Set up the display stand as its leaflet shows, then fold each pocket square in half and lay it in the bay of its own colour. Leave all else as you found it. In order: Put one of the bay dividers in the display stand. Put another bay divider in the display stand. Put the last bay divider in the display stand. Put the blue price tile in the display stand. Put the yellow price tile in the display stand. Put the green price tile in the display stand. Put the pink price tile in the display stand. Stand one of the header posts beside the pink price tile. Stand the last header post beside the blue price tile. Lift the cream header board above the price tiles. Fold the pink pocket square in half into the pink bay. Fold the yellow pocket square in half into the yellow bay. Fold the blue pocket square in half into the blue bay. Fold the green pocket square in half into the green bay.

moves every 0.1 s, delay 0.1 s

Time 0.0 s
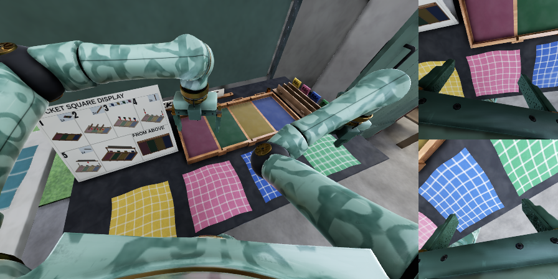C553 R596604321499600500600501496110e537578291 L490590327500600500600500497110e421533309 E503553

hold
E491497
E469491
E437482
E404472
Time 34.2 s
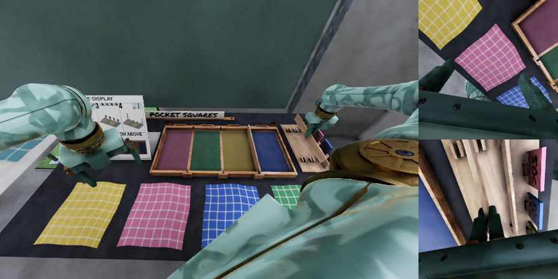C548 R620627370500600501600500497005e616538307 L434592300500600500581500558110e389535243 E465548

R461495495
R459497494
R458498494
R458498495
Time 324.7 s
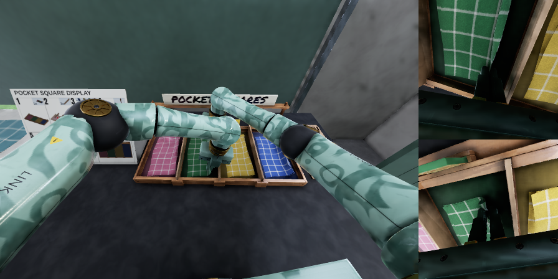C547 R500624366478597501597522497007e557567310 L498624325478597501597522497002e451542297 E492547

L500498499
R500498499
R500498499 L500498500
R500496499 L500495500
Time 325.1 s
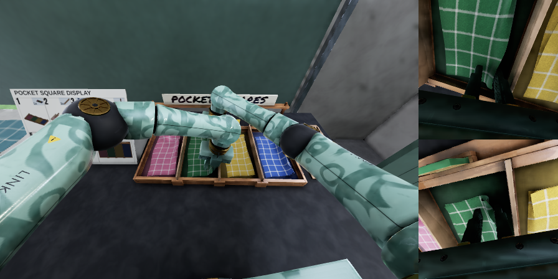C547 R500623366478597501597522497021e557567310 L499623325478597501597522497021e451541297 E492547

R501492499 L501492499
R503489500 L502490499
R503488500 L503488499
R503487499 L503486499
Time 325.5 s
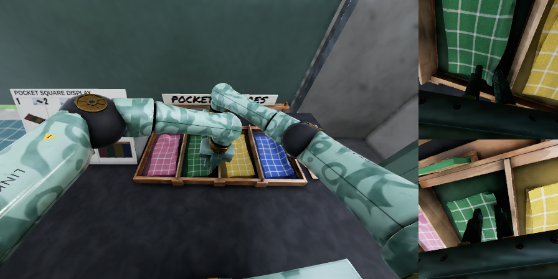C547 R501620366478597501597522497021e559566310 L499620325478597501597522497021e451539297 E492547

R504483499 L503484499
R503474499500500497500 L503481499500500498500
R503466499500501493500 L502479500500500496500
R504466498500501492500 L500478499500500496500
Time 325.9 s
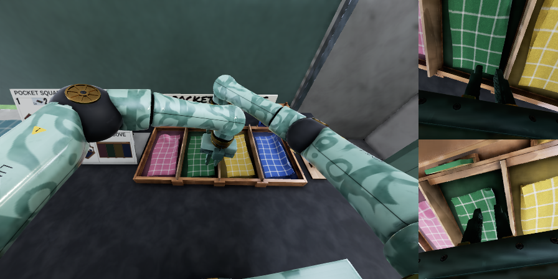C547 R502612366479598501598521497021e560562311 L500613325479598501598521496021e450535297 E492547

R507471497499499492514 L499478499500500496514
R511479495500494494500 L498480498500501495500
R514486494500489497518 L495482497499501495525
R517494492500486498500 L493484496499500496500
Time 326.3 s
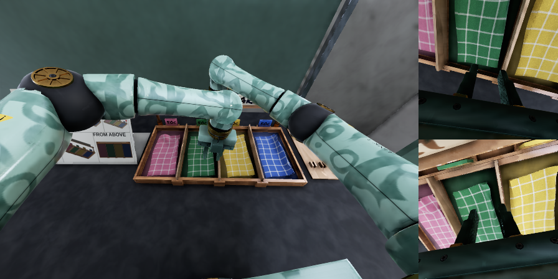C547 R504600365489599500599511498035e560554313 L500605325485599501599515496035e445529297 E492547

R519498491500485499515 L491486495500500498515
R520500490500485499500 L489488494500500498500
R520500490500485498515 L486490493500499499515
R520500490500486498500 L483493491499499499500
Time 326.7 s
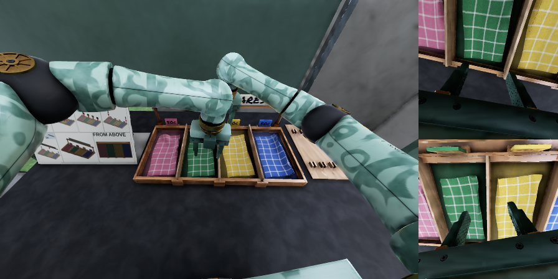C547 R513598361491600499597508522065e569555313 L496598323491600501599510496065e437525296 E492547

R520501490500486499515 L481494491499500499515
R521501491500485499500 L481495491500500499500
R521500491500485498515 L480496490500500499515
R520500490500486498500 L480496489
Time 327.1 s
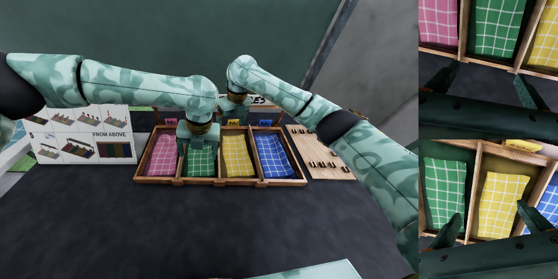C547 R522598358494600499590506543095e578557311 L488595319492600501600508496095e428522294 E492547

R520501490501486498500 L480495490
R521501490501485498500 L480495491500499499500e477498493
R520500491500486499500 L480496490e477502493
R520500491500486499500 L479496490e478500492
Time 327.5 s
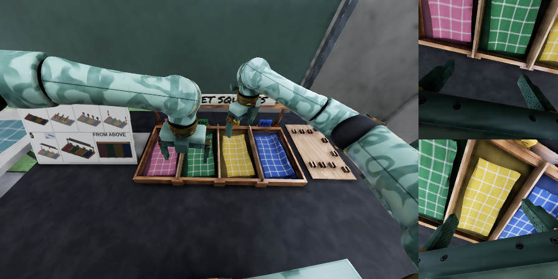C547 R530598354496600499580503560110e586558308 L481593316493600501600507496110e417520291 E492547

R520500491500486498500 L480495490499500499500e479498491
R520501490500485498500 L481495490e479497490
R521501491500485498500 L480496490500500499500e480496489
R522502492500486499500 L480496490500500499500e480496488
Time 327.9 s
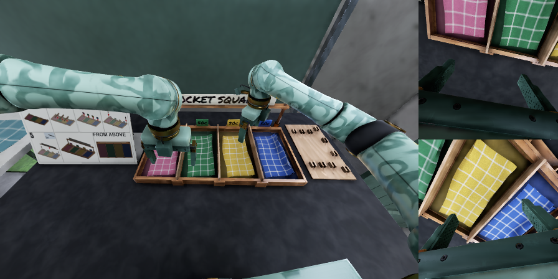C547 R540599349498600499562501578110e594560304 L471591311495600500600505497110e407520287 E492547

R524504492500486499500 L480496490e480499488
R526506494500486499500 L480495490
R527509495500485499500 L479495490500499499500
R528511496500485499500 L480496490
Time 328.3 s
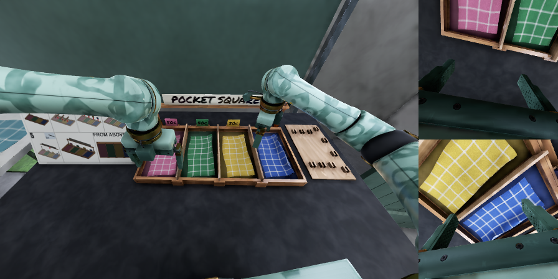C547 R551601347500600500544500590110e602562299 L462590307497600500600503497110e398519282 E492547

R529511496499486500500e515512484 L480496490499500499500
R530512497499486500500 L480495491
R530512497500486500500 L480495491500500499500
R530512497500485499500 L480496490
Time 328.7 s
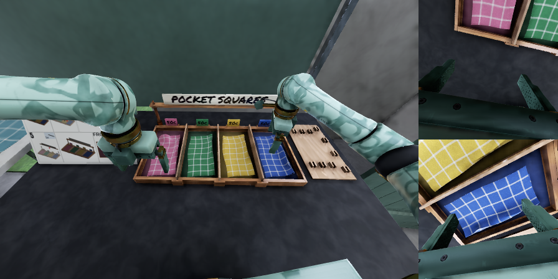C547 R563606345500600500522500597110e609567292 L453588302499600500600501498110e389519274 E492547

R527511496500486499500 L481496490
R517507498500492500500 L488497494
R506502499
hold
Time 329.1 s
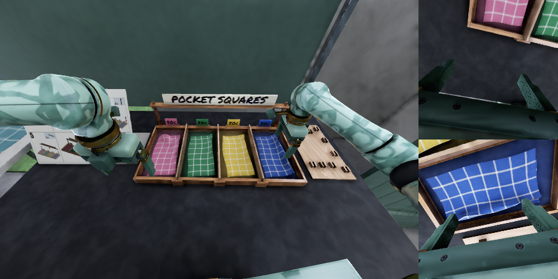C547 R574610344500600500504500600110e614569286 L446586299500600500600500497110e382520268 E492547

hold
hold
R500500499 L500499500500500499500
R501502499
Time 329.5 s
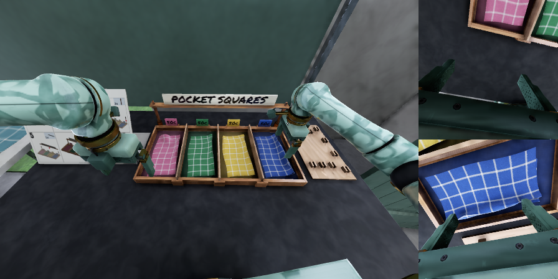C547 R574610344500600500504500600110e614569285 L446586299499600500600501497110e382520268 E492547

R501504499
R502505499
R502504499
R502504499 L500500499
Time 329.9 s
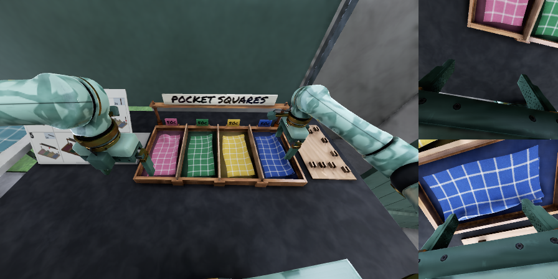C547 R575612344500600500504500600110e614570285 L446586299500600500600500497110e382520267 E492547

R502505499
R502505499500499500500
R501505499
R501505499
